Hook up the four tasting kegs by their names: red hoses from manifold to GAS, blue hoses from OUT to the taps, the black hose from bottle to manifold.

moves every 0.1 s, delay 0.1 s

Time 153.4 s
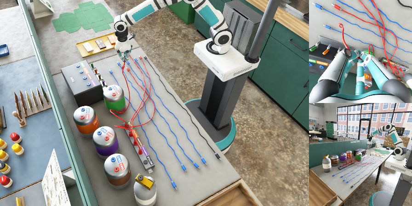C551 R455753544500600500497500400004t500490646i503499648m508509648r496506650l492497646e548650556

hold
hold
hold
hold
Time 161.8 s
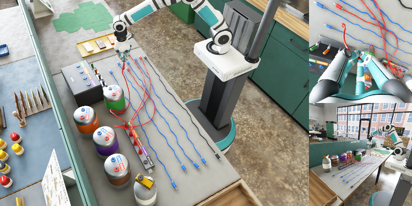C551 R453755546500600500500500400004t500490646i503499648m508509648r496506650l492497646e546651556

R486514515500493501500
R486517516500493500500
R486519515500494500500
R486519514500494500500
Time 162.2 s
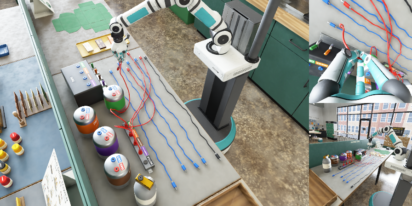C551 R446762553500600500510500401004t500490646i503499648m508509648r496506650l492497646e540657558

R489518512500495501500
R493516509500496501500
R497512505
R500511501
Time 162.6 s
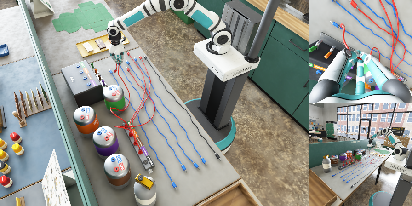C551 R441770557500600499517499401004t500490646i503499648m508509648r496506650l492497646e534663560

R501512500
R502514498
R507515490
R514515481
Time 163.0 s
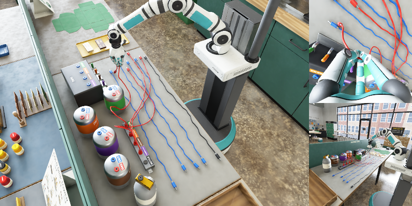C551 R442776557500600499517499401004t500490646i503499648m508509648r496506650l492497646e532666560

R519519473
R521523469
R519525473
R516524478
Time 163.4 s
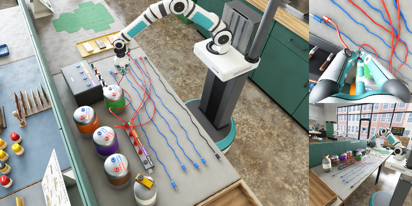C551 R449786545500600500517500401004t500490646i503499648m507509648r496506650l492497646e533665555

R514524480
R513523481
R512523483
R510523486
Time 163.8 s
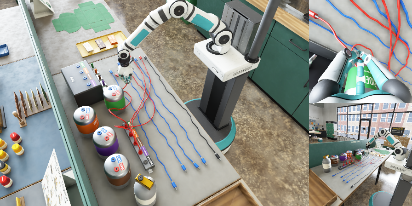C551 R455797536500600500517500401004t500490646i503499648m507509648r496506650l492497646e532667550

R509522486
R510522487
R510522486
R509521486
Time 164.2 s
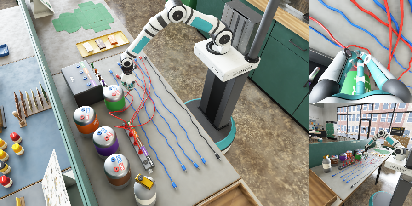C551 R459807529500600500517500401004t500490646i503499648m507509648r496506650l492497646e530672546

R508517486
R508513487
R505507492
R502501498
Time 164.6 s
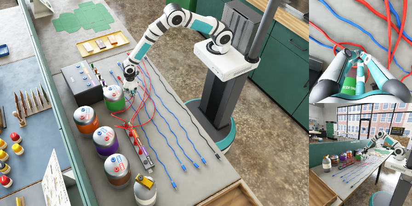C551 R463815523500600500517500401004t500490646i503499648m508509648r496506650l492497646e528676542

hold
hold
Rt500520486i471509476r521471473l528509478
Rt500508493i486504488m488485486r512483485l515505488
Rt500484500i515495499m505509497r494508496l487496499
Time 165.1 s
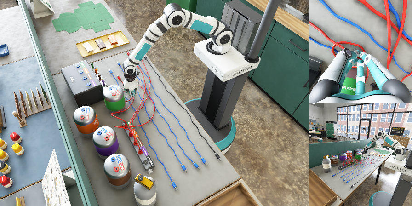C551 R463815523500600500517500401004t500490646i503499648m507509648r496506650l492497646e528676542

Rt500470501i536488500m517526499r480527499l468490501
Rt500471500i537489500m520530499r477532497l464489501
Rt500473500i532490501m517524501r478531498l473492502
Rt500488499i516495499m508511500r484522495
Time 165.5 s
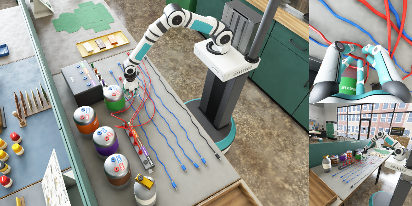C551 R463815523500600500517500401047t500465647i527491647m519526646r483523648l470490646e528676542

Rt500496500r490515496l496499500
Rr493509498
Rt500504500i491503498m496494499r503496501l508503498
Rt500511497i479507494m489485495r513482499l519506494
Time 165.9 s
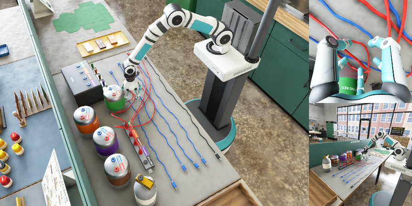C551 R463815523500600500517500401081t500454646i542486647m527537646r468544643l457486647e528676542

Rt500519494i470510488m483476490r521472494l529509489
Rt500497501i508498502m503504502r502497503l494498502
Rm509512504
Rr491512505
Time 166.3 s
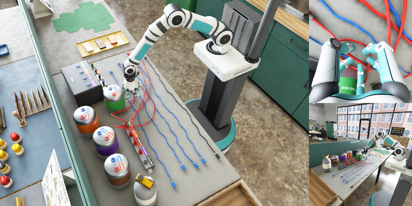C551 R463815523500600500517500401042t500468643i521493640m515520641r482524642l478493640e528676542

R501494500l490497502
R500489501
R499482503
R498477506
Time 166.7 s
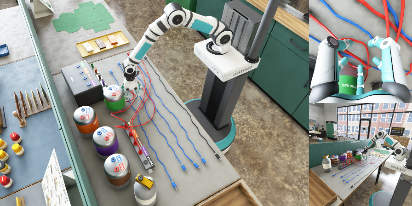C551 R462812523500600500517500401074t500455647i542487647m526536646r474536647l458487647e529674542

R495475510
R491477516
R487481521
R485486524
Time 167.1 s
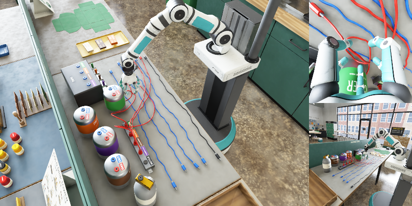C551 R460802527500600500517500401074t500455647i542486647m526536646r474536647l458486647e532669545

R484491526
R485494525500499500500
R485496525
R484498525
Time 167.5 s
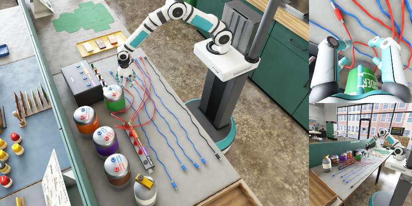C551 R453798538500600499517499402074t500455647i542486647m526536646r474536647l458486647e530670551

R484501525
R485503525501500500500
R486504524
R487505522
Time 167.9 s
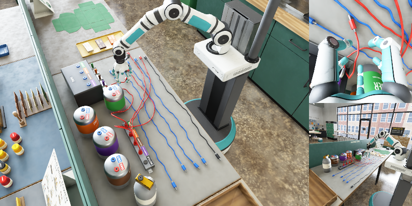C551 R445799549500600500518500402074t500455647i542486647m526536646r474536647l458486647e527674556

R490506518
R493505513
R496502507
hold
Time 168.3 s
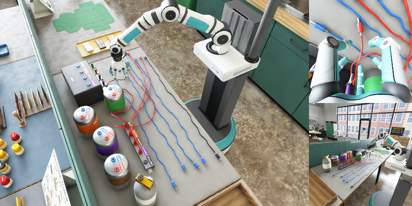C551 R440801557500600500518500402074t500455647i542486647m526536646r473536647l458486647e524680560

hold
hold
hold
R502499501500507500500
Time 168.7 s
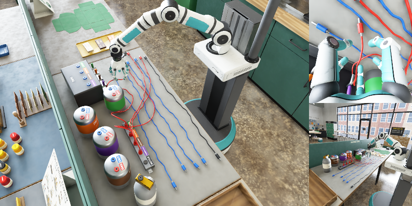C551 R440802557500600500518500402074t500455647i542486647m526536646r473536647l458486647e523680560

R502499501500514500500
R502499501500517501500
R503499502500517501500
R503499502500517500500
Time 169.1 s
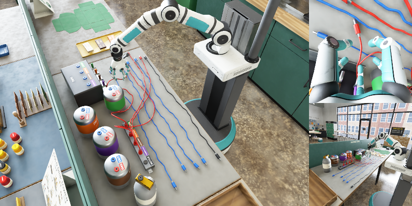C551 R440802558499600500497500400074t500455647i542486647m526536646r473536647l458486647e524679560

R503499502500517500500
R503499501500516500500
R503499501500516500500
R503499502500517500500
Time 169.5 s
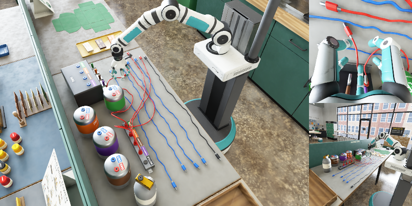C551 R441802559500600500469500405074t500455647i542486647m526536646r473536647l458486647e524679561

R503499502500517500500
R503499502500517500500
R502499501500515500500
R502499501500509500500
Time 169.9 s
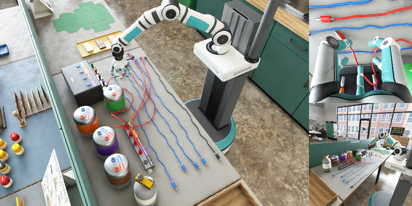C551 R442802559500600500448500415074t500455647i542486647m526536646r473536647l458486647e524678561

hold
hold
hold
R497499508
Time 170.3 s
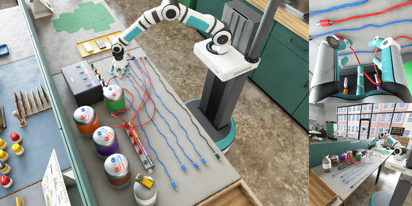C551 R442802559500600500444500417074t500455647i542486647m526536646r473536647l458486647e525678561

R493498515499499500500
R491498518499498500500
R492499517
R496499510
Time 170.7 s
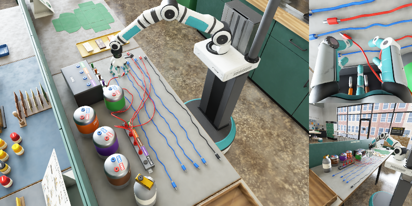C551 R439801566500600500445500416074t500455647i542486647m526536646r473536647l458486647e523680564

hold
hold
R501499500
hold
R503504502494500502500t500503500i496501500m498498500r502497500l504501500
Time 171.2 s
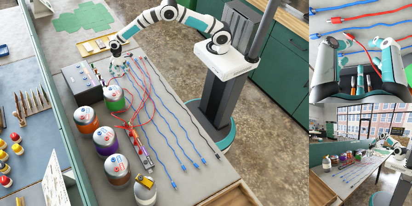C551 R438801567500600500445500416074t500455647i542486647m526536646r473536647l457486647e523681565

R508513506484500504500t500507500i493502500m496495500r504494500l507502500
R511519509479500506500t500510500i490503500m494492500r506492500l510503500
R511522509480500506500t500511500i489504500m493491500r507491500l511504500
R508521507485500504500t500511500i488504500m493491500r507490500l512504500
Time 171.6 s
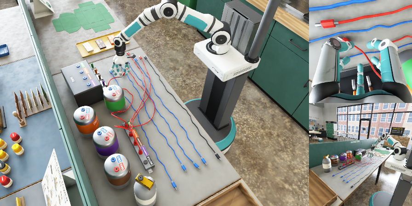C551 R441808569494597477446477419060t500463647i535489647m522531646r478531647l465488647e523681572

R504517503492500502500t500512500i488504500m493490500r507490500l512504500
R502512500t500512500i488504500m493490500r507490500l512504500
R502507500499500501500t500512500i488504500m493490500r507490500l512504500
R502503500t500511500i488504500m493490500r507490500l512504500
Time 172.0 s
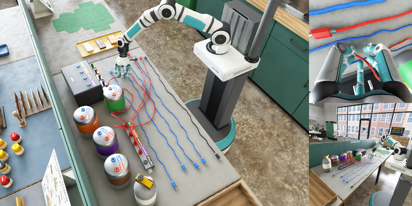C551 R442815570491594466447467422030t500478647i521494648m514519647r486518647l478494648e522687578

R501501500t500511500i493502499m493490500r507490500l501500499
Rt500507499i493502499m497495500r504495499
R501499500t500505499m497495499r503496499
Rt500508496i488504494m493491494r507491494l517504494
